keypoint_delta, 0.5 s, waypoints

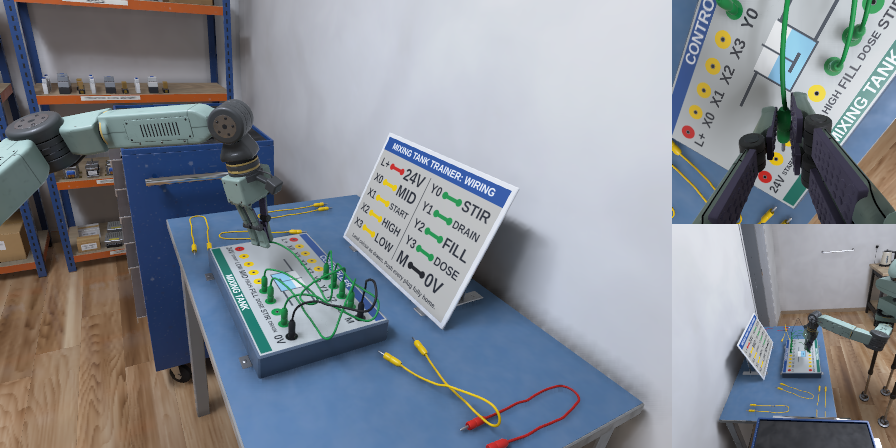R -127 417 798, 22 97 4, -56 16 -81, 11. Base. Camera 560, 3 43 90, 100 -6 0

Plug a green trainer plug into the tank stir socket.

R397508453609432464632430477 B500500500
